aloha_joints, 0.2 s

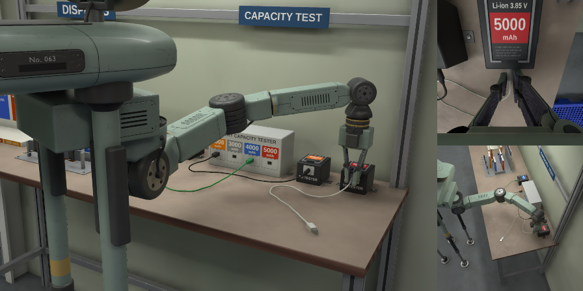R joints -23 99 85 60 85 99 -59, 870 -80 906, 0 0 -100, 37 -93 0, 11. Torso joints 619. Base. Camera -249 -858 1375, 60 75 -28, 78 -63 2
[-0.406, 1.721, 1.479, 1.048, 1.490, 1.725, -1.034, 0.09, 0.619, 0.000, 0.000, 0.000]

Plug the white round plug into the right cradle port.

[-0.408, 1.722, 1.478, 1.048, 1.489, 1.726, -1.033, 0.22, 0.619, 0.000, 0.000, 0.000]
